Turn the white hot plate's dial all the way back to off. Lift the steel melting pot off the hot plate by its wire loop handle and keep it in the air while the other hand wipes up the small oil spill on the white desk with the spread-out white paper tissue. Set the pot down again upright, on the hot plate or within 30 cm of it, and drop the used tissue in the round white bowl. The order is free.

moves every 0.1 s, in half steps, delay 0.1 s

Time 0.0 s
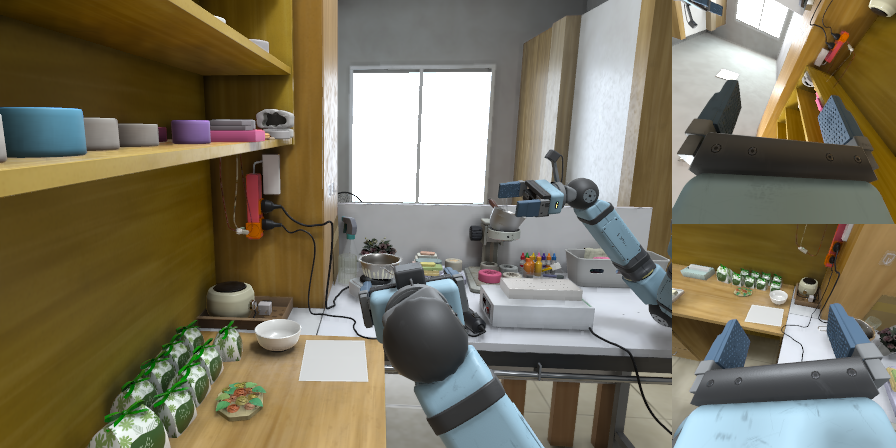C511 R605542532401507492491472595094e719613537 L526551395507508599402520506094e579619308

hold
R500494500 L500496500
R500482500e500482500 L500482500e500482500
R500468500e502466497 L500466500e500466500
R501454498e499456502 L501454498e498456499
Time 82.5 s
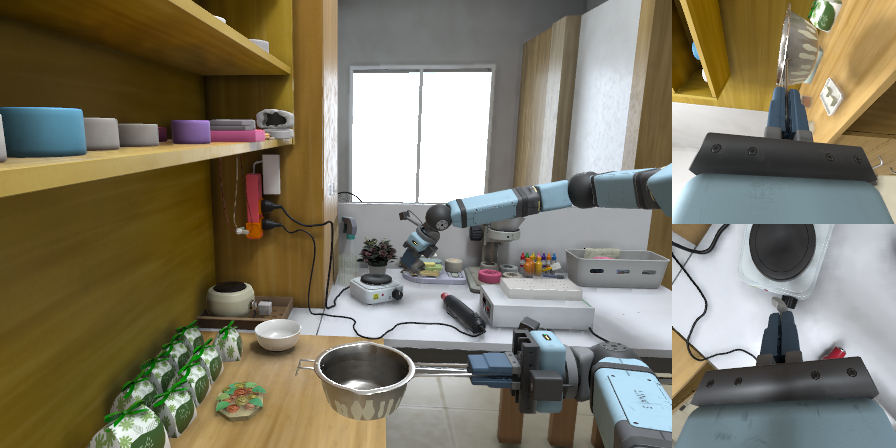C511 R553600592457583535564500577002e672541569 L547580395400503509503600500004e563569296

R430492420503496502500
R430492420500496503500
R431492421500496503500
R431494421502496504500
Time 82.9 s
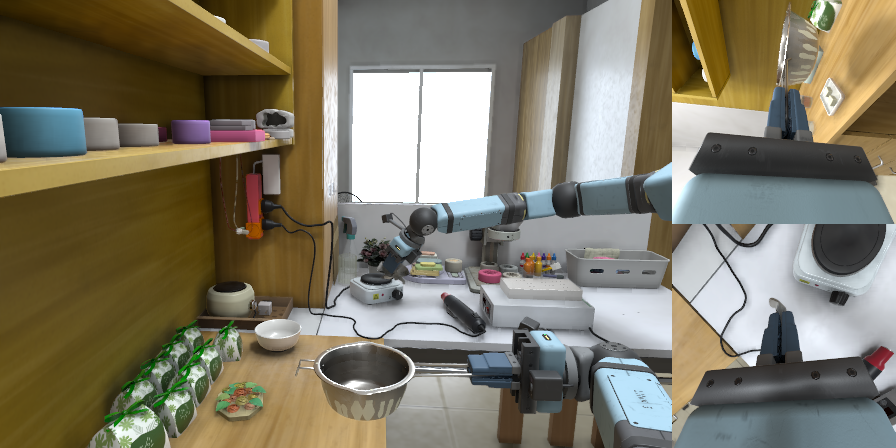C511 R538598574454582535561500579002e660547566 L547580395400503509503600500004e563569296

R430494420
R431492421503498502500
R431492421503496502500e426514469
R429494424502496504500e428512466
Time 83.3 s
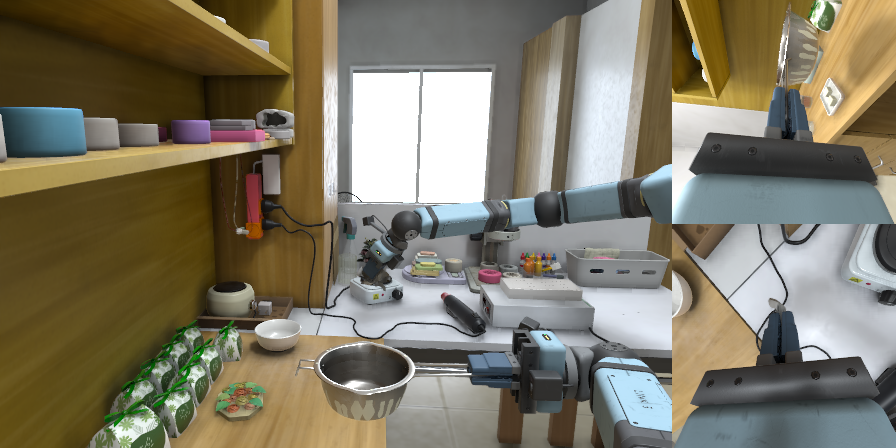C511 R522597557452580536559500581002e645553560 L547580395400503509503600500004e563569296

R426494428502494504500e425514461
R419494434504494505500e424514455
R413494443504494508500e425512451
R409494449505494511500
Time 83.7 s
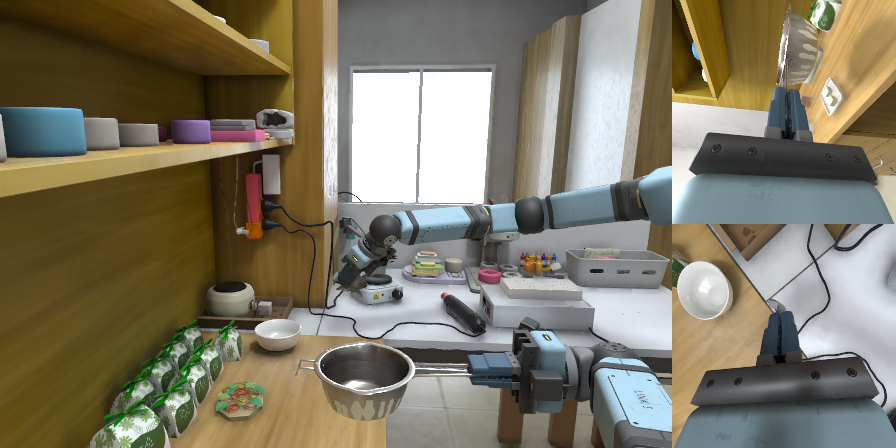C511 R505596541447578535555500583002e628556552 L547580395400503509503600500004e563569296

R407496455507492510500
R404496458507492510500
R404500458505492511500
R410512457506494509500
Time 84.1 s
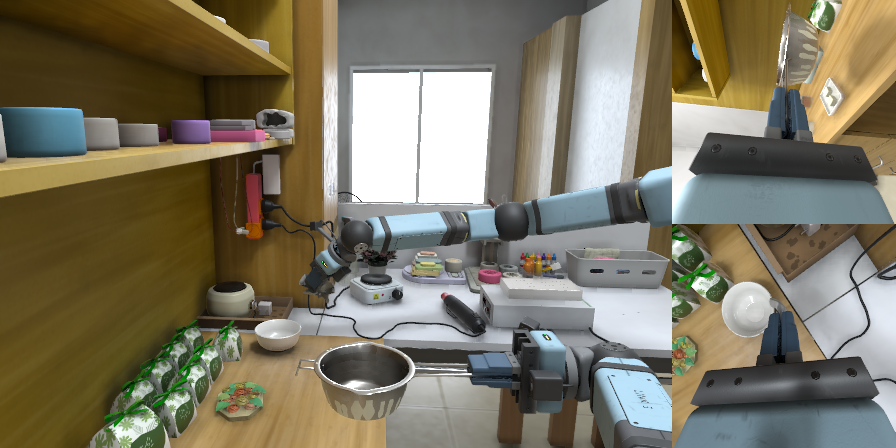C511 R484595531440572535551500586002e611557538 L547580395400503509503600500004e563569296

R418524461505496506500
R432542468504496505500
R448556477
R465564487
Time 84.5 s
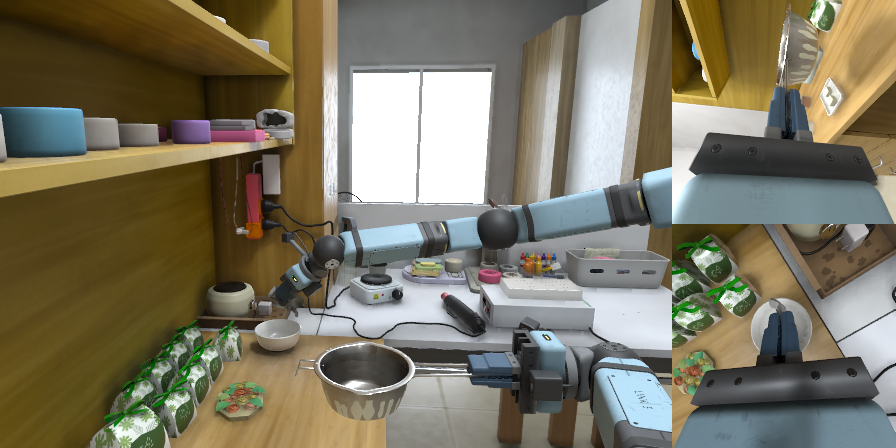C511 R467602523436568535548500588002e597558521 L547580395400503509503600500004e563569296

R480562493
R492554497
R500544500
R502532501
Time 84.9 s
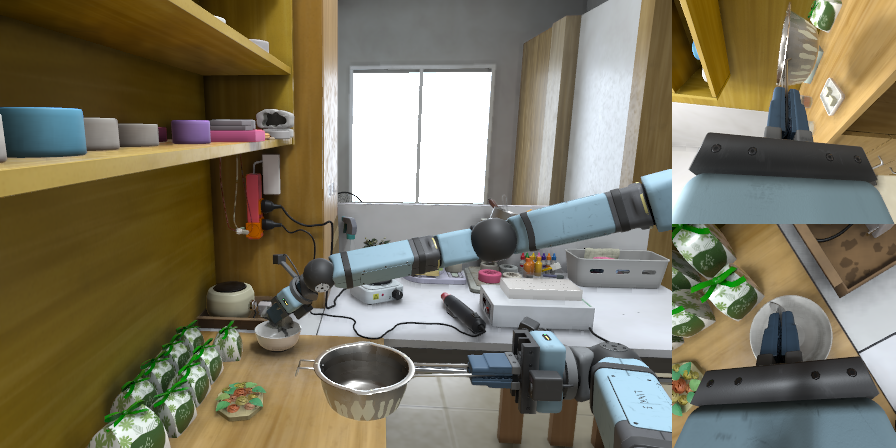C511 R463614522436568535548500588002e591562508 L547580395400503509503600500004e563569296

R500520503
hold
R501502498
hold
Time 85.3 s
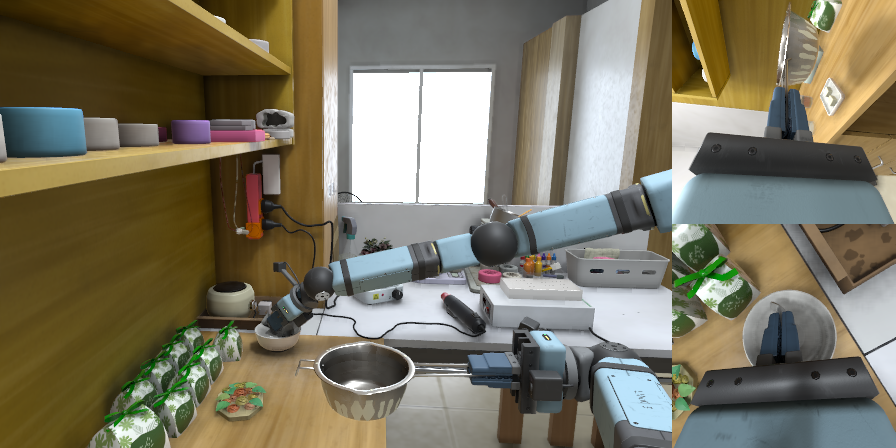C511 R463618522436568535548500588002e590563506 L547580395400503509503600500004e563569296

hold
hold
hold
hold
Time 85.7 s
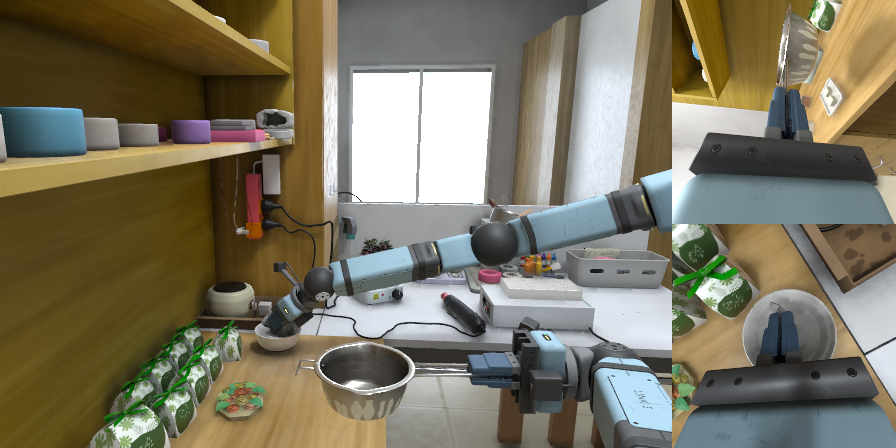C511 R463618522436568535548500588002e590564506 L547580395400503509503600500004e563569296

hold
hold
hold
hold
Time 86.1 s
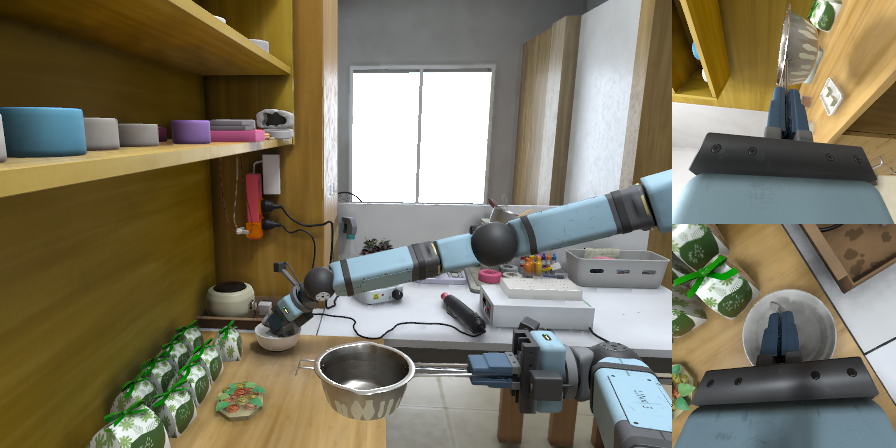C511 R463618522436568535548500588002e590564506 L547580395400503509503600500004e563569296

R500500500500500500540
R500500500500500500540
R500500500500500500540
R500500500500500500533
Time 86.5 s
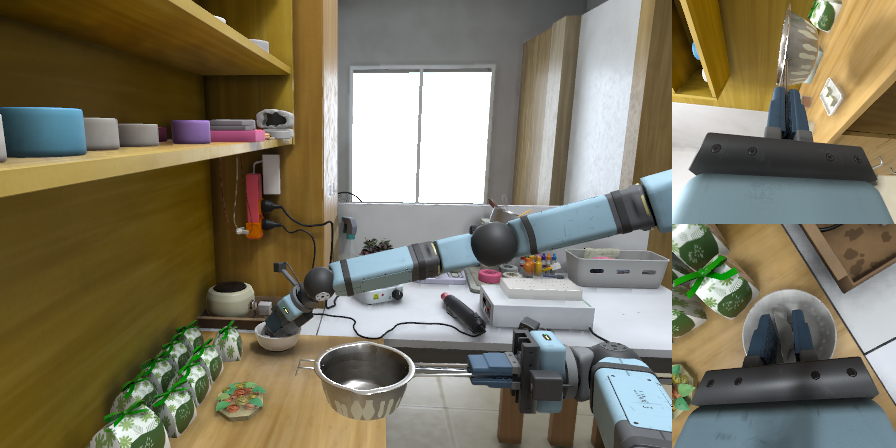C511 R463618522436568535548500588033e590564506 L547580395400503509503600500004e563569296

hold
hold
hold
hold
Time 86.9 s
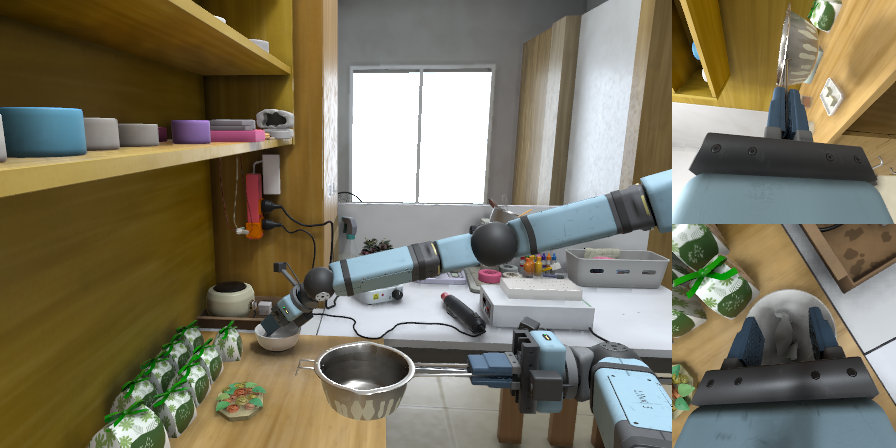C511 R463618522436568535548500588055e590564506 L547580395400503509503600500004e563569296

R502494501
R504484501
R510468503
R518448506
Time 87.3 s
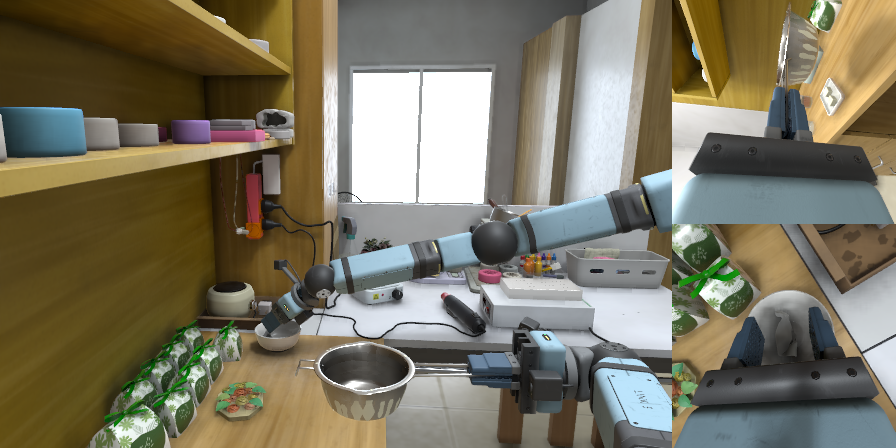C511 R464616522436568535548500588055e591563507 L547580395400503509503600500004e563569296

R528434498498498499500
R541428488e538478574
R554434472500496497500
R566448456499492494500
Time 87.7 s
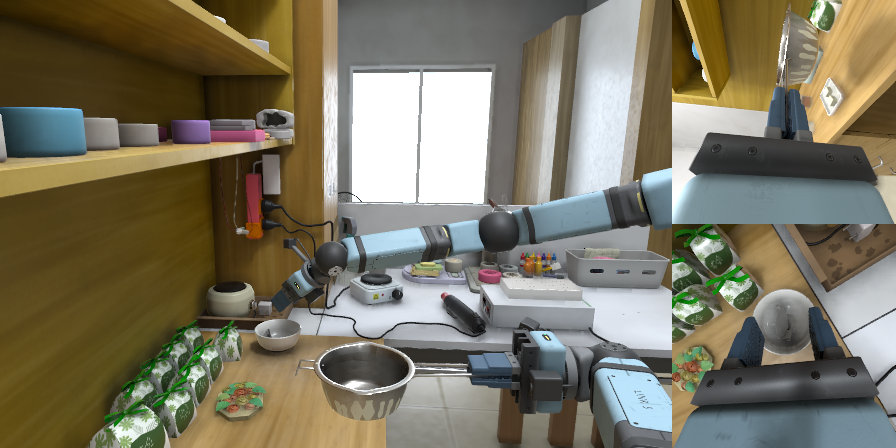C511 R471601520436569534547500588055e598560521 L547580395400503509503600500004e563569296

R574458445497492493500
R578464440496492492500 L500500503
R578466436496492492500 L501500513
R579468434496492492500 L503500527e492502529
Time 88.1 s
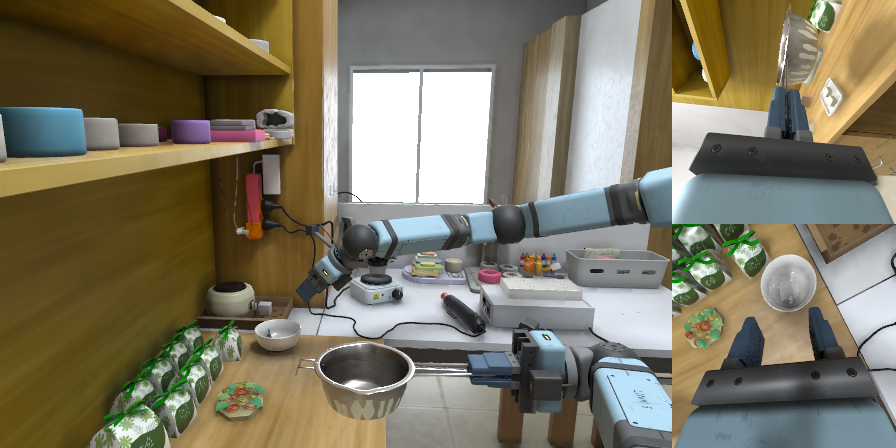C511 R488592508437572529541499591055e607558534 L547580395400503509503600500004e563569296

R578468436499490492500 L505502548500502500500e489504549
R578466436499490492500 L505502568500504500500e491510565
R579466434496492492500 L507502579502504501500e491512577
R578466436496492492500 L508504585500504503500e493512581
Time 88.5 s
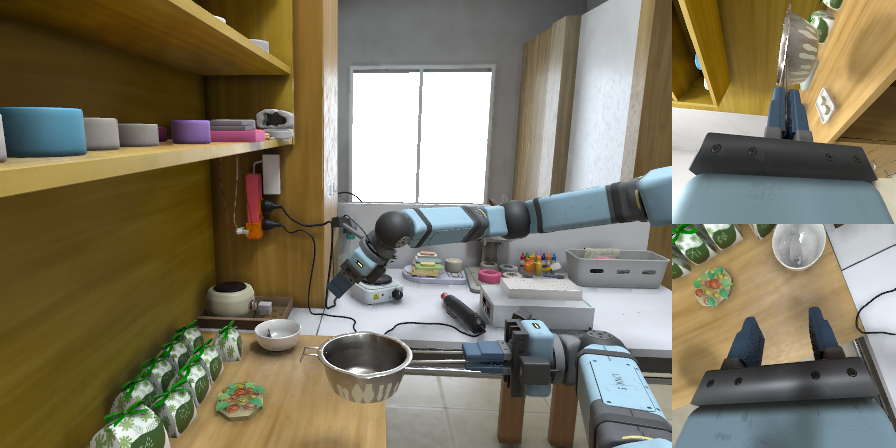C511 R505584494439576524535499594055e613556541 L548580407401503511503600500004e561571306

R578468436496492492500 L509504590499506502500e497510584
R578466436497492493500 L509502590500506500500e501510584
R579466434499490492500 L507502589500504500500e505508582
R579466434497490490500 L507502589500504500500e508506582
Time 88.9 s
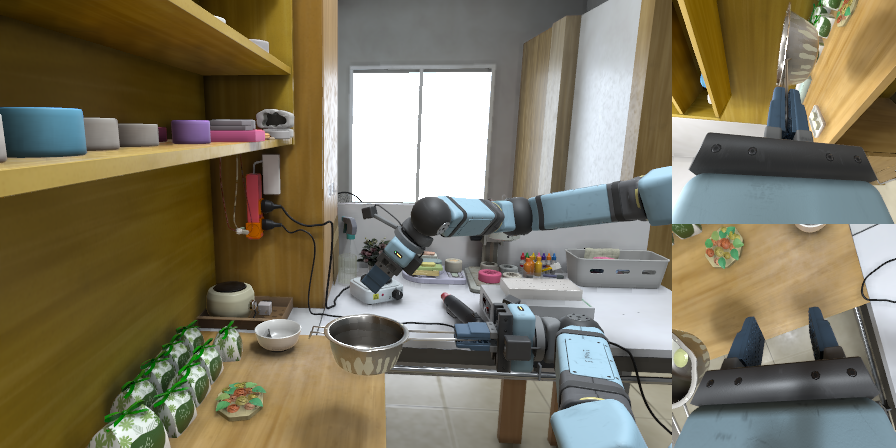C511 R523577480442579519529499596055e616555544 L550581427401503514503600500004e560573325

R577466434496492492500 L508502585500506503500e510504576
R572468434497492493500 L508502575e511502564
R558472433497492493500 L506502556500504500500e510500551
R541478436497494493500 L503502537
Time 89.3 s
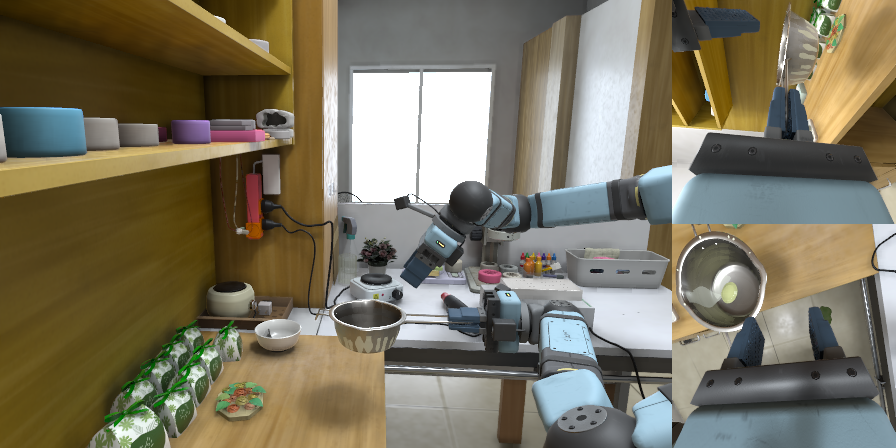C511 R539569466445582513523500597055e615553543 L551582444401503517502600499004e563574341

R521486446 L500500520
R504494464 L500500507
R498498479
hold
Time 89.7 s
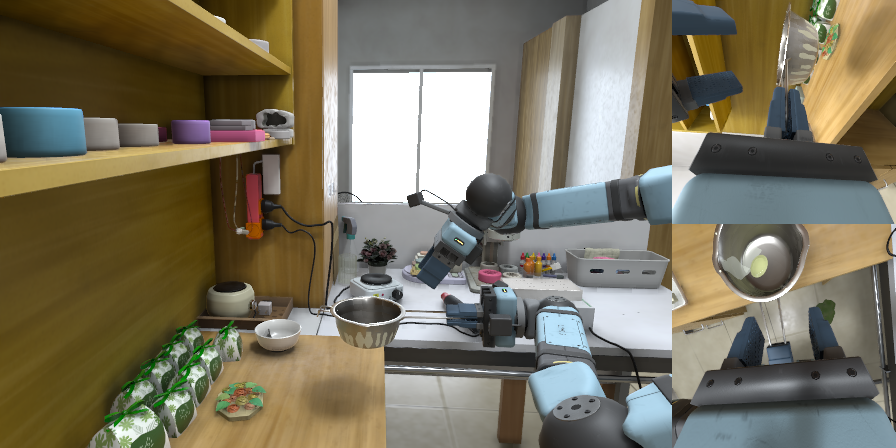C511 R543567456446584512521500598055e609553538 L551582448402503518503600499004e564574346

hold
hold
R498504499500498500461
R498510499
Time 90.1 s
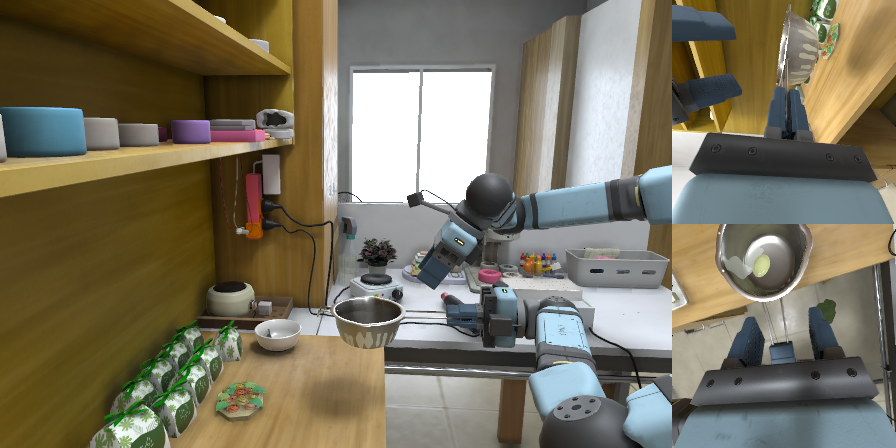C511 R543567455446584512521500598055e608553537 L552582448402503518503600499004e564575346

R496516499
R494522498
R494528498
R494530498
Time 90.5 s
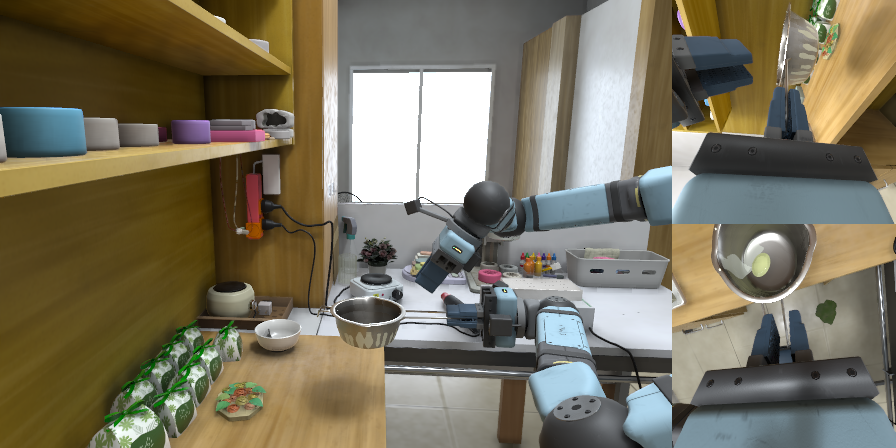C511 R542571455446584511520500598016e609554537 L552582448402503518503600499004e564575346

R494530498
R497530498
R498528499
R498526499
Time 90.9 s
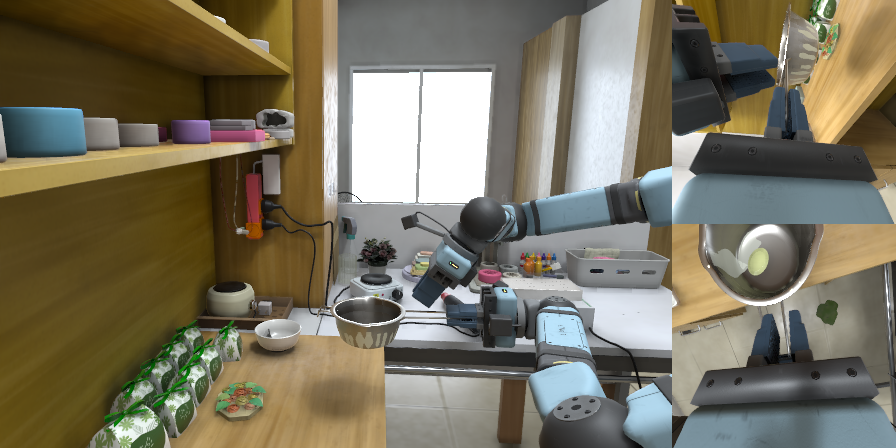C511 R541577454446584511520500598016e609557537 L551582448402503518503600499004e564575346

R500522500
R501520498
R500514500
R500508500
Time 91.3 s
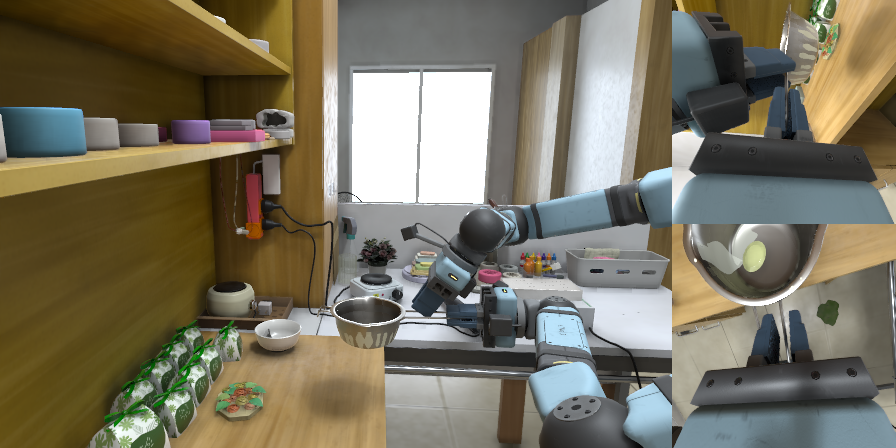C511 R541582454446584511520500598016e610559537 L551582448402503518503600499004e564575346

hold
hold
R500500500
hold
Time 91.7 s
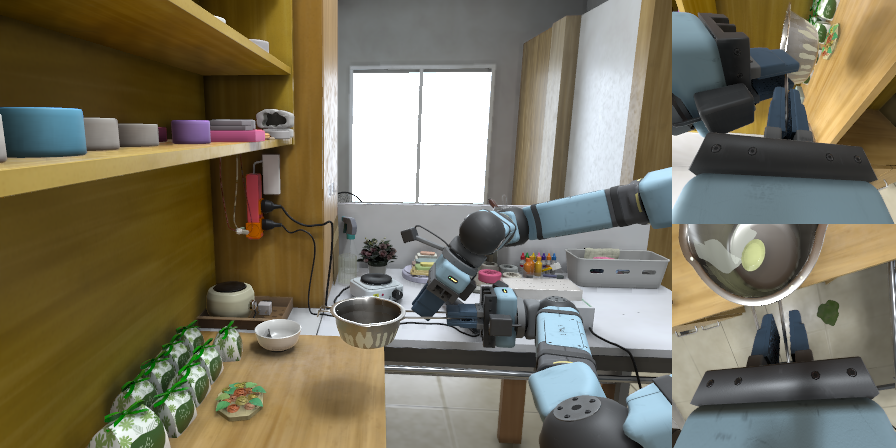C511 R540583454446584511520500598016e611560537 L551582448402503518503600499004e564575346

R500500500500500500484
hold
hold
hold
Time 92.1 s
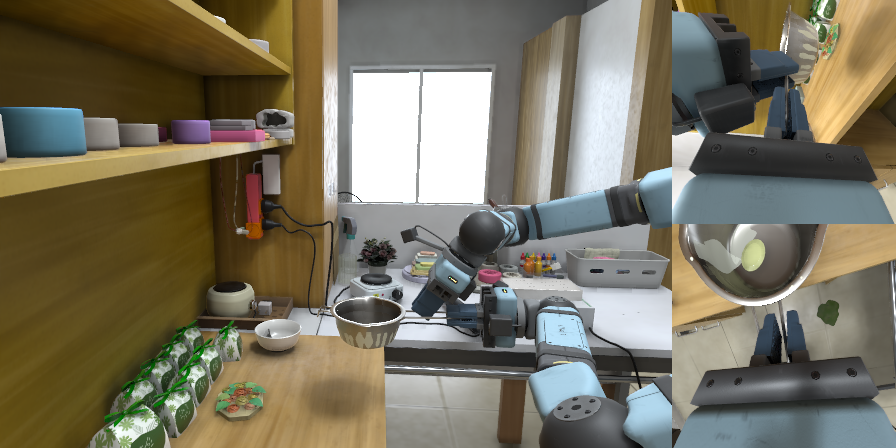C511 R540583454446584511520500598003e611560537 L552582448402503518503600499004e564575346

hold
hold
L500498500500500500514
hold
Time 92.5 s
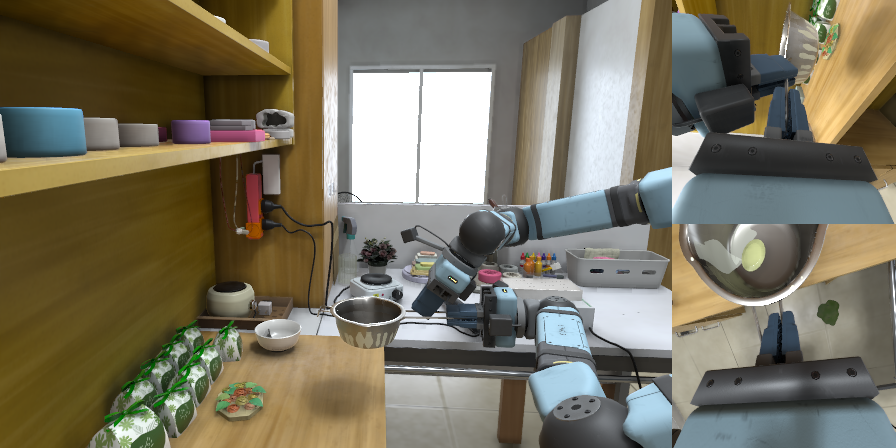C511 R540583454446584511521500598003e611560536 L552582448402503518503600499004e564575346

R500500500500500500500
hold
hold
hold
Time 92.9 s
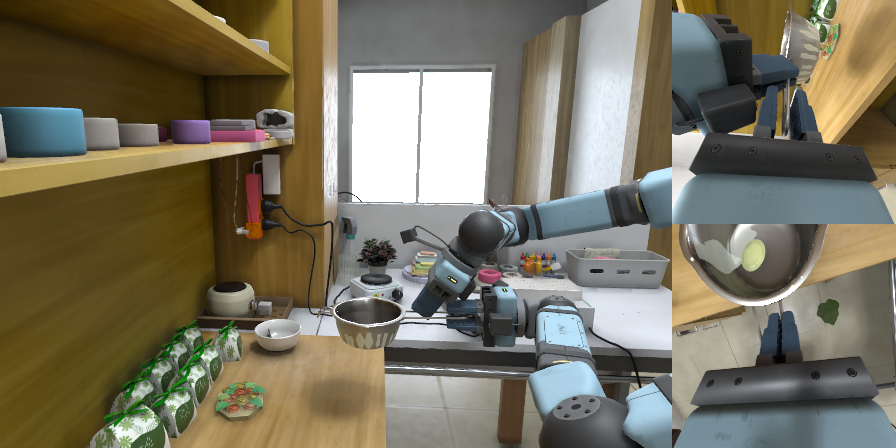C511 R540583454447584511521500598002e610560536 L552582448402503517503600499018e564574346

L506500499
L512500497
L523500495
L536500494
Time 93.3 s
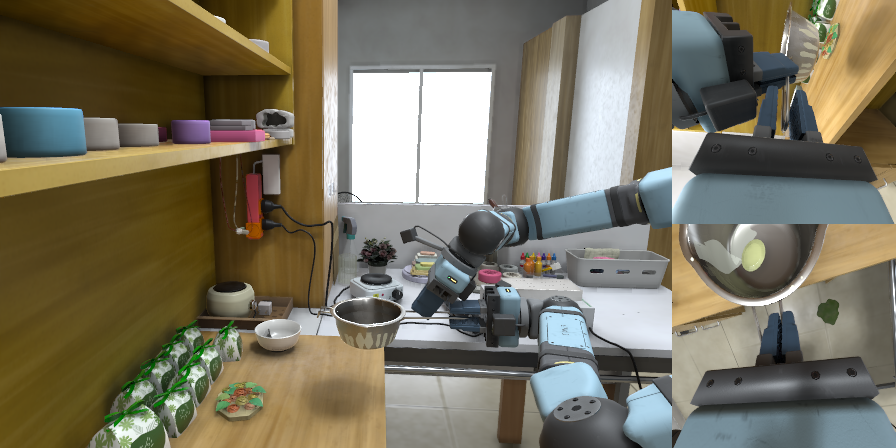C511 R540583454447584511521500598002e610560536 L553582448402503517503600499018e564575346

R500498503 L547500489
R501498508 L553498484e516528499
R504500522 L551498470e527552480
R508500540 L543500450e533564457
